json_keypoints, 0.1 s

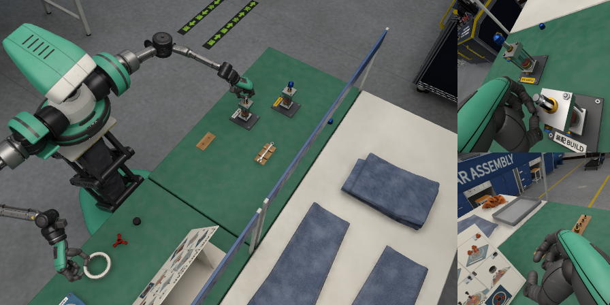R 532 -442 272, 69 27 -67, 35 -94 -1, 6, tips 17 32 106, 18 62 108, 7 43 74, -9 40 66, -22 39 59. L 477 639 127, -1 0 -100, -70 -71 1, 0, tips 17 -35 106, 19 -55 107, 7 -43 65, -9 -41 58, -21 -40 52. Base. Camera 1123 -468 1574, -30 45 -84, 82 57 2
{"right": {"points": [448.7, -474.1, 352.1, 527.3, -429.6, 272.0, 536.5, -454.2, 271.7], "thumb": [16.8, 31.6, 105.9], "index": [17.8, 62.4, 108.0], "middle": [6.7, 43.4, 74.1], "ring": [-9.5, 40.3, 65.6], "little": [-21.6, 39.3, 59.1]}, "left": {"points": [477.7, 639.0, 247.4, 469.7, 631.7, 127.5, 483.8, 646.0, 127.4], "thumb": [17.0, -35.4, 105.7], "index": [19.2, -54.7, 107.2], "middle": [6.7, -43.4, 65.1], "ring": [-9.5, -40.6, 57.8], "little": [-21.2, -39.9, 52.5]}, "base": [0.0, 0.0, 0.000]}

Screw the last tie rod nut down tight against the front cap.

{"right": {"points": [449.2, -474.1, 352.1, 527.8, -429.6, 271.9, 537.0, -454.3, 271.6], "thumb": [16.9, 31.5, 105.9], "index": [17.6, 62.6, 108.3], "middle": [6.7, 43.5, 74.3], "ring": [-9.5, 40.4, 65.2], "little": [-21.4, 39.3, 58.4]}, "left": {"points": [479.2, 637.8, 246.1, 469.1, 632.7, 126.2, 487.2, 641.2, 126.0], "thumb": [18.6, -47.6, 99.6], "index": [20.9, -44.5, 101.2], "middle": [6.7, -44.3, 63.1], "ring": [-10.5, -41.6, 56.9], "little": [-20.8, -40.0, 52.2]}, "base": [0.0, -0.2, 0.000]}
